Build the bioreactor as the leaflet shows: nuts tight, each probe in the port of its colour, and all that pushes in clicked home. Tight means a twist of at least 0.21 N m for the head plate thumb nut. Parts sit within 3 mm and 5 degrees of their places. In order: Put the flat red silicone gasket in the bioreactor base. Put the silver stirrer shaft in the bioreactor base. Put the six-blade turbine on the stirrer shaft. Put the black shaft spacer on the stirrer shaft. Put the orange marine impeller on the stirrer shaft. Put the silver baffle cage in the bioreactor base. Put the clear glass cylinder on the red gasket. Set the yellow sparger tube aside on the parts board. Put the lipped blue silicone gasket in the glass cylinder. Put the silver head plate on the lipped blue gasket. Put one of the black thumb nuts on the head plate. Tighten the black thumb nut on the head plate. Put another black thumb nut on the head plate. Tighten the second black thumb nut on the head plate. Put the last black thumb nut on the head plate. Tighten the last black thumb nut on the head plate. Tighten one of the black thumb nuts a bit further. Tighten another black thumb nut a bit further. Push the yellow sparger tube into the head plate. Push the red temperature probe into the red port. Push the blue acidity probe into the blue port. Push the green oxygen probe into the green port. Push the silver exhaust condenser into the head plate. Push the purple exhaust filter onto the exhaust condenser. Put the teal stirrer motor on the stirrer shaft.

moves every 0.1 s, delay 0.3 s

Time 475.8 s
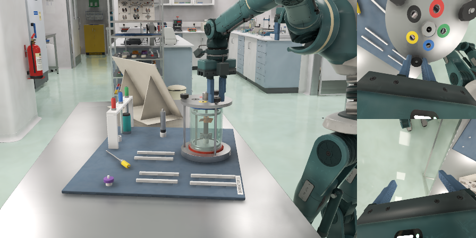C516 R620530656500600500415500448110e694479669 L534568533500600501591500542027e567486472

hold
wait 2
L500500500500500500514
L500500500500500500510
hold
hold
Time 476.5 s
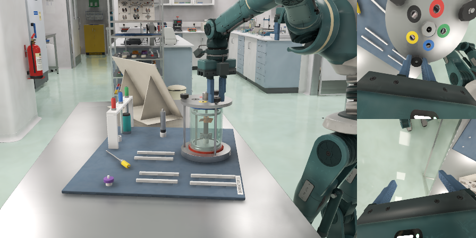C516 R619530656500600500415500448110e694479669 L534568533500600501591500542027e568486472

hold
L500500500500495500500
L500500500500487500500
L500500500500472500500
L500500500499456500500
L499500500499447500500e499497501
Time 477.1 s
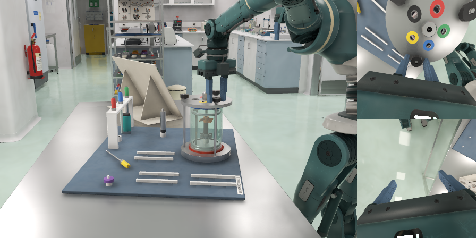C516 R619530656500600500415500448110e694479669 L534568533500600501587499550037e568485472

L499500500500444501500
L500500499500443501500
L501500499500444500500e500496502
L500500501500444500500
L500501501500443500500
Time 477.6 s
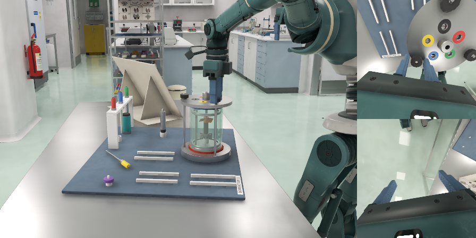C516 R619530656500600500415500448110e694479669 L533568533500600501522499598037e568483473

L500501500499443500500e498496503
L500500500499444500500
L500499500500444500500
L500500499500443500500e501495502
L500500500500453500500
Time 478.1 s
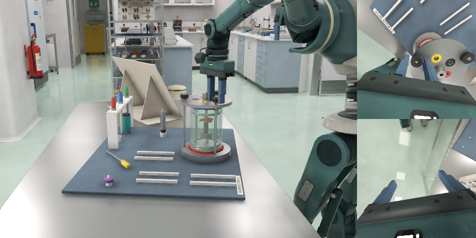C516 R619530656500600500415500448110e694479669 L534568533500600501426499568037e567480474

L500500500500467500500
L500500500500482500500
L500500500500493500500
hold
hold
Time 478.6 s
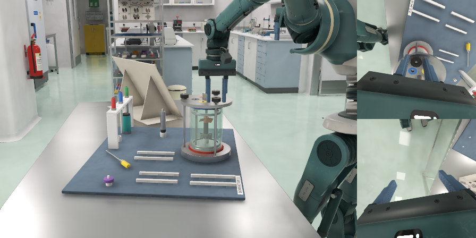C516 R619530656500600500415500448110e694479669 L534568533500600501400500493037e567478475

L500500500500501500464
hold
L500500500500500500500
hold
L500500500500502500500
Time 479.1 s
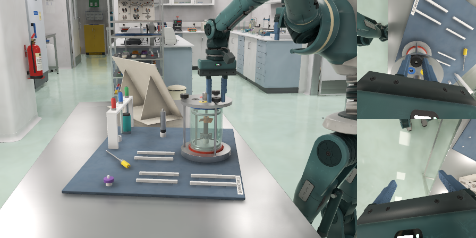C516 R619530656500600500415500448110e694479669 L534568533500600501400500490027e567478475

L500500500500509500500
L500501500500519500500
L500501500500535500500e500506497
L500501500500548500500
L500501500500554500500
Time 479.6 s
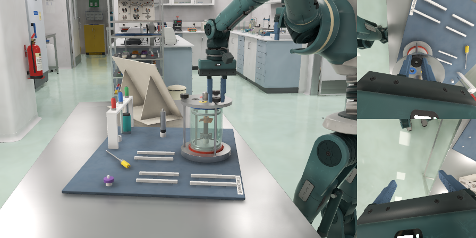C516 R619530656500600500415500448110e694479669 L534568533500600501401500511027e567478475

L500501500500555500500e500506497
L500501500500555500500
L500501500501555499500
L500500500500555499500e500506497
L500500500500555500500
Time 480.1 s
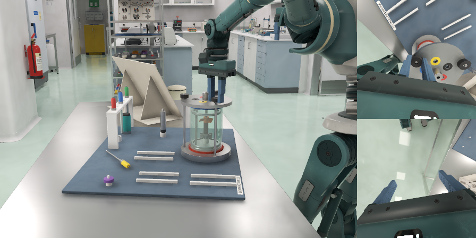C516 R619530656500600500415500448110e694479669 L534568533499600501446499584027e567481474

L500500500501555500500
L500500500500555500500e500505498
L500500499500555500500
L500500499501555500500
L500500499500555500500e501505498
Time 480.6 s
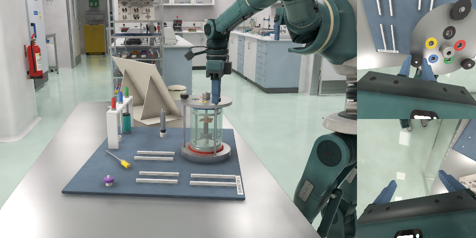C516 R619530656500600500415500448110e694479669 L534568533500600501552500586027e567484473

L500500499500555499500
L500500499500555499500
L500500499500555500500e501504498
L500500499500554500500
L500500499500555499500
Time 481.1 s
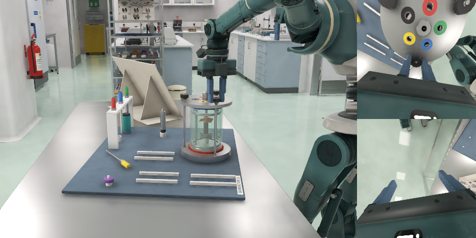C516 R619530656500600500415500448110e694479669 L534568533500600501599500511027e567486472

L499500499500555499500e500504498
L499500499500555499500
L499500499500555500500
L499500499500555500500e500504499
L499500499500555500500
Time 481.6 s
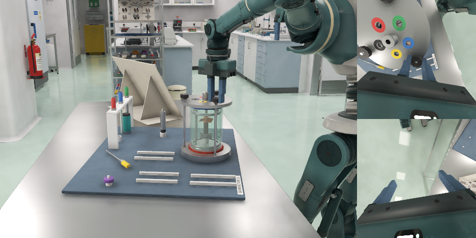C516 R619530656500600500415500448110e694479669 L534568533500600501562501422027e568488471

L499500499500555500500
L499500500500555500500e500505498
L499500500500552500500
L499500500500540500500
L499500500500525500500
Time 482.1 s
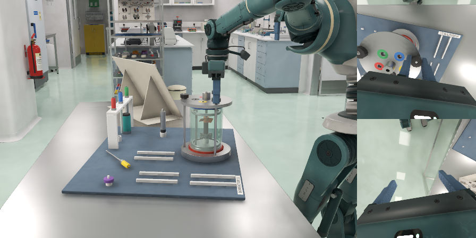C516 R619530656500600500415500448110e694479669 L534568533500600501466501406026e568490470

L499500500500512500500
hold
hold
L499500500500500500514
L499500500500499500510
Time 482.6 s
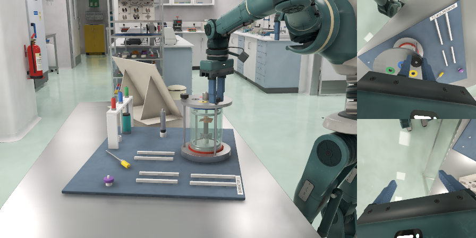C516 R619530656500600500415500448110e694479669 L534568533500600501431500428026e568490470

hold
hold
L501500500500498500500
L500500500500491500500
L500500500500481500500
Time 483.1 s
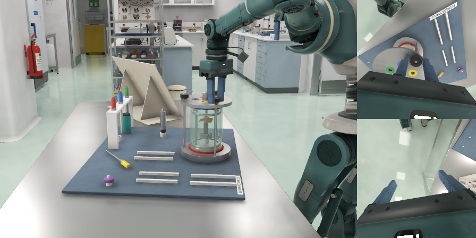C516 R619530656500600500415500448110e694479669 L534568533500600501431500427036e568490470

L500500500500465500500e500500500
L500500500500452500500
L500500500500447500500
L500500500500445500500e500498501
L500500500500445500500
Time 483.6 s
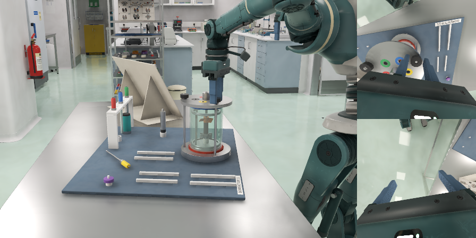C516 R619530656500600500415500448110e694479669 L534568533500600501483501402036e568489471

L500500500500445500500
L500500500500445500500e500498501
L500500500499445501500
L500500500499446501500
L500500500500446500500e500498501
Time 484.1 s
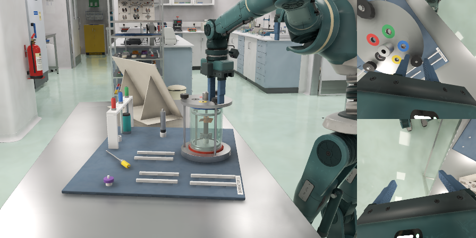C516 R619530656500600500415500448110e694479669 L534568533500600501575501433036e568488471

L500500500500445500500
L500500500500445500500
L500500500500445500500e500497502
L500500500500445500500
L500500500499446500500e499498501
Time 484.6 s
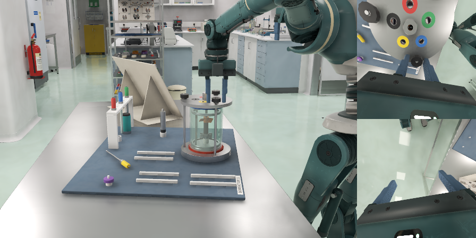C516 R619530656500600500415500448110e694479669 L534568533500600501596500528036e567486472

L500500500499446500500
L500500500500445501500
L500500500500445501500e501496501
L500500500499445500500
L500500500500445500500
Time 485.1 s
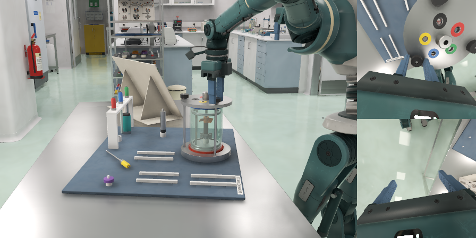C516 R619530656500600500415500448110e694479669 L534568533500600501527499596036e567484473

L500500500500445500500e500497502
L500500500500446500500
L500500500499446500500
L500500500499445500500e499496502
L500500500500445500500
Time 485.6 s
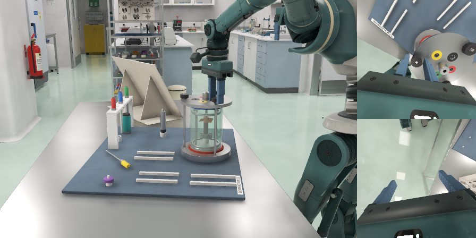C516 R619530656500600500415500448110e694479669 L534568533500600501433499574036e567482474

L500500500500448500500
L500500500500461500500
L500500500500475500500
L500500500500488500500
hold
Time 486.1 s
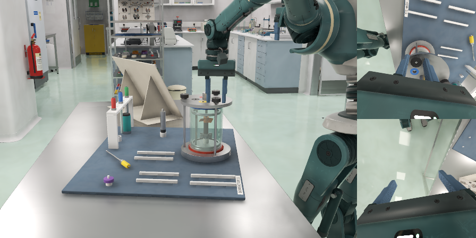C516 R619530656500600500415500448110e694479669 L534568533500600501400500498036e567479475

hold
L500500500500501500464
hold
L500500500500500500500
hold
hold
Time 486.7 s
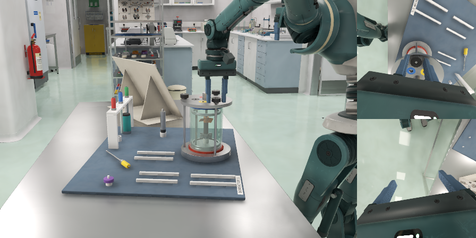C516 R619530656500600500415500448110e694479669 L534568533500600501400500492028e567478475

hold
L500500500500502500500
L500501500500509500500
L500501500500519500500e500505498
L500501500500535500500
L500501500500548500500
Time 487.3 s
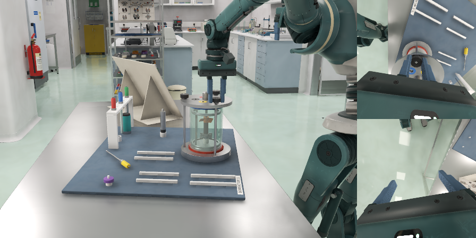C516 R619530656500600500415500448110e694479669 L534568533500600501400500497026e567478475

L500501500500554500500e500506497
L500501500500555500500
L500501500501555500500
L500501500501555500500e501506497
L500501500500555500500
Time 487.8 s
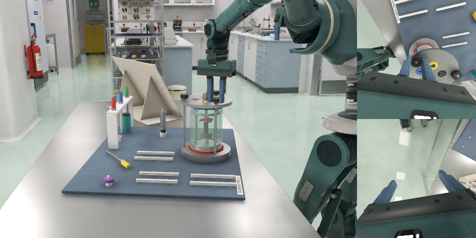C516 R619530656500600500415500448110e694479669 L534568533500600501424500565026e567481474

L500501500500555500500
L500500500500555499500e501505496
L500500500500555499500
L500500499501555499500
L500500499501554500500e502505498
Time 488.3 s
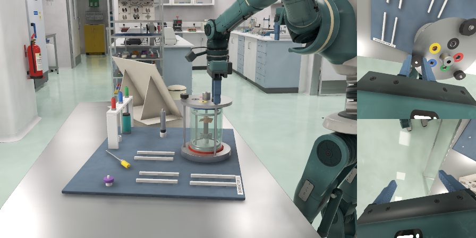C516 R619530656500600500415500448110e694479669 L534568533500600501515499599026e567484473

L500500499500554500500
L500500499500555499500
L500500499500555499500e501504497
L500500499500555499500
L500500499500555499500
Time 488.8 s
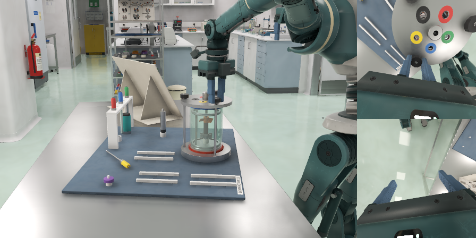C516 R619530656500600500415500448110e694479669 L534568533500600501592500540026e567485472

L500500499501555499500e501504498
L500500499500555499500
L499500499500555499500
L499500499500555499500e500504499
L499500499500555500500
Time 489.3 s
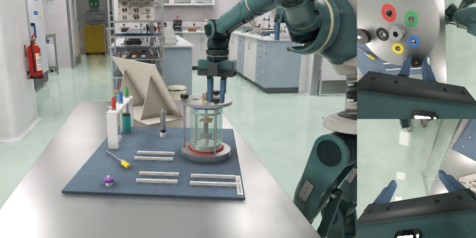C516 R619530656500600500415500448110e694479669 L534568533499600501576501435026e567487471

L499500499500555500500
L499500499500554500500e500504499
L499500500500554500500
L499500500500552500500
L499500500500540500500e499503500
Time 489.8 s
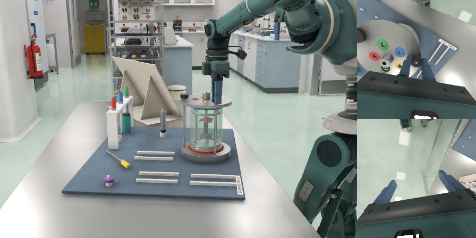C516 R619530656500600500415500448110e694479669 L534568533500600501495501400026e568489471

L499500500500525500500
L499500500500512500500
hold
hold
L499500500500499500515
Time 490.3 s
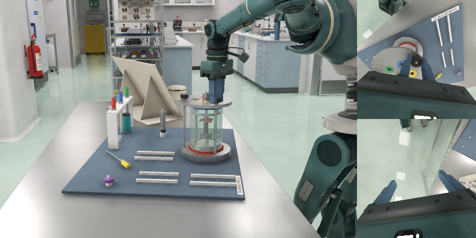C516 R619530656500600500415500448110e694479669 L534568533500600501431501427026e568490470

L499500500500499500511
hold
hold
hold
hold
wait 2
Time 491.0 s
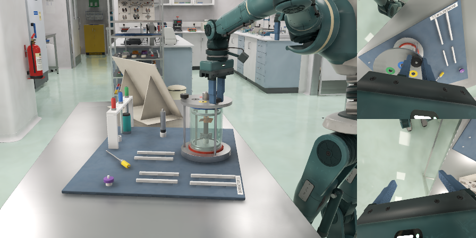C516 R619530656500600500415500448110e694479669 L534568533500600501431501428031e568490470

L500500500500498500500
L500500500500491500500
L500500500500481500500
L500500500500465500500
L500500500500452500500e499499502
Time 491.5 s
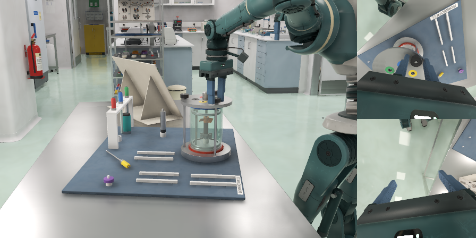C516 R619530656500600500415500448110e694479669 L533568533500600501435501424037e568490470

L500500500499446500500
L500500500500445500500e500500500
L500500500500446500500
L501500500500446500500
L501500500500445500500e500497502
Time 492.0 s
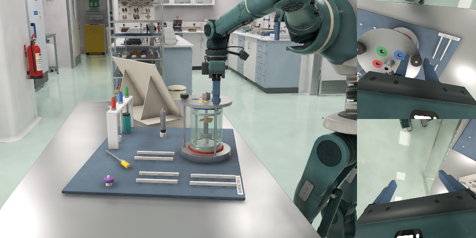C516 R619530656500600500415500448110e694479669 L533568533500600501513501401037e567489471

L500500500499445500500
L499500500500445500500e500498501
L500500500500445501500
L500500500500445501500
L500500500499445500500e499498501
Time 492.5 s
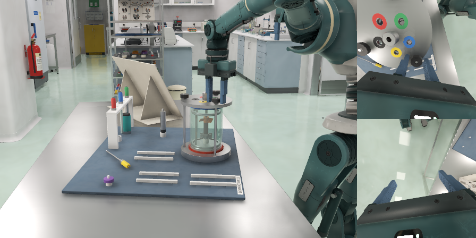C516 R619530656500600500415500448110e694479669 L534568533500600501595500468037e567487471

L500500500500445500500
L500500500500445500500
L500500500500445500500e499497501
L500500500500446500500
L500500500500446500500
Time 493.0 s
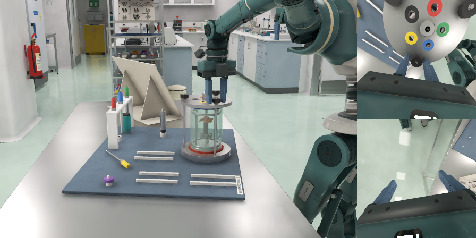C516 R619530656500600500415500448110e694479669 L534568533500600501583500555037e567485472

L500500500499445500500e499497502
L500500500499445500500
L500500500500445500500
L500500500500445500500e500496501
L500500500499445500500
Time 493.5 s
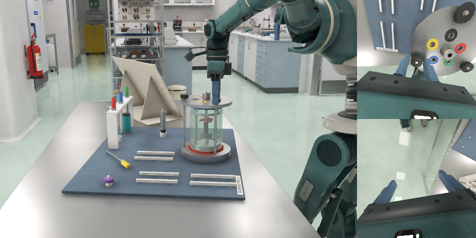C516 R619530656500600500415500448110e694479669 L534568533500600501498499600037e567483473

L500500500499445500500
L500500500500445500500e501496502
L500500500500445500500
L500500500499449500500
L500500500499461500500e499498501
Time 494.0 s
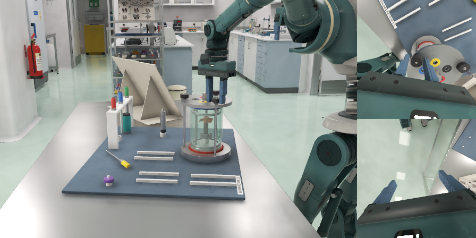C516 R619530656500600500415500448110e694479669 L534568533500600501414500550037e567481474

L500500500500475500500
L500500500500488500500
hold
L500500500500500500500
hold
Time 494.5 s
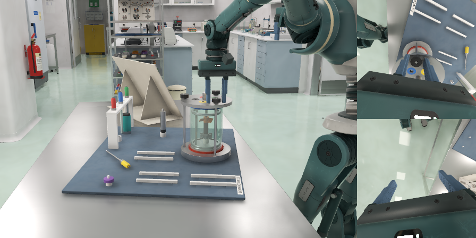C516 R619530656500600500415500448110e694479669 L534568533500600501400500491037e567480475

L501500500500500500463
hold
hold
hold
L500500500500502500500
L500501500500509500500
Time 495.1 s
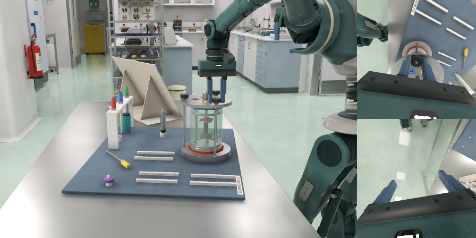C516 R619530656500600500415500448110e694479669 L534568533500600501400500491027e567479475

L500501500500520500500
L500501500500535500500
L500501500501548500500e501506497
L500501500501554500500
L500501500500555500500
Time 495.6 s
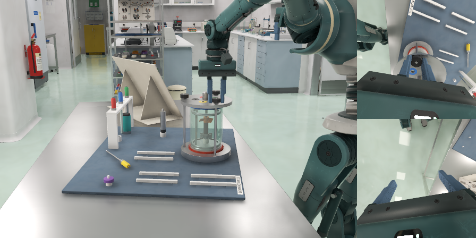C516 R619530656500600500415500448110e694479669 L534568533500600500401500512026e567480475

L500501500500555500500e500506497
L500501500501555499500
L500501500501555499500
L500501500500555500500e501505497
L500501500501555500500
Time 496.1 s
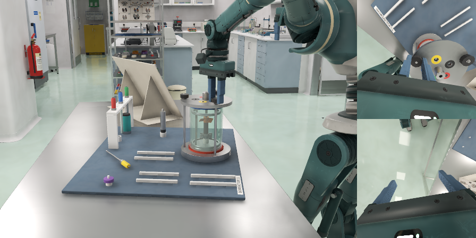C516 R619530656500600500415500448110e694479669 L534568533500600501465499593026e567483473

L500501500501555500500
L500501500501555500500e501504498
L500501500501555500500
L500500499501555499500e501505498
L500500499500555499500
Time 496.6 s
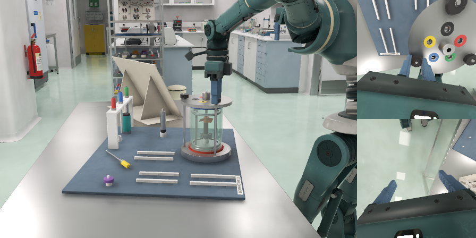C516 R619530656500600500415500448110e694479669 L534568533500600501561500580026e567485473

L500500499500555499500
L500500499500555499500e500505498
L500500499500555499500
L500500499500555499500
L500500499500554499500e500504499
